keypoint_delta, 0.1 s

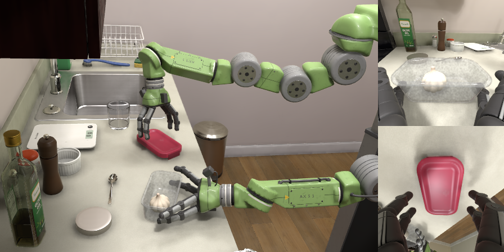R -60 616 1105, 13 97 -22, 74 5 67, 110, tips 19 -63 147, 18 63 147, -18 64 147, -18 -63 147. L -17 640 789, -98 17 13, 14 0 99, 126, tips 18 101 127, 18 -103 128, -18 -80 144, -18 82 143. Camera 680, 3 47 88, 100 -7 0

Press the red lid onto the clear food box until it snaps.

R503526493500500500500501500t500501500i500500500m500500500r500500500 L500501500500499500500500500t500501499i500500500m500517506r500485506
